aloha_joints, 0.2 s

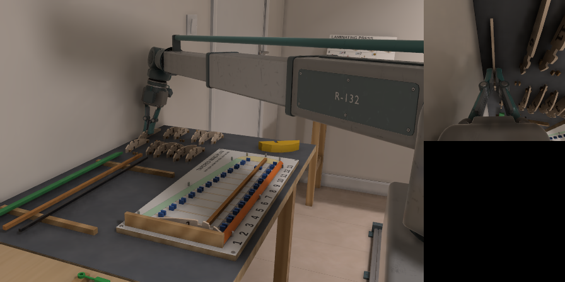R joints 41 87 297 286 12 -87 45, 867 -651 28, 14 15 -98, -99 -5 -15, 3. Torso joints 659. Camera 171 502 397, 36 -89 -29, -92 -39 2
[0.717, 1.525, 0.297, 0.286, 0.203, -1.516, 0.786, 0.03, 0.659]

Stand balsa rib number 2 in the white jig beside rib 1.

[0.717, 1.535, 0.296, 0.286, 0.203, -1.526, 0.789, 0.00, 0.659]
